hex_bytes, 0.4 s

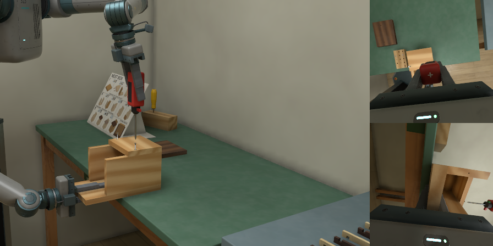R -246 589 1393, 85 1 53, 1 -100 0, 18. L -143 262 1377, 20 97 13, 54 0 -84, 42. Base. Camera 599, 1 25 97, 100 -3 0

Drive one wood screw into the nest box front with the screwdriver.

800800800800800800FFF7D67FD8FA800800800C18800800800
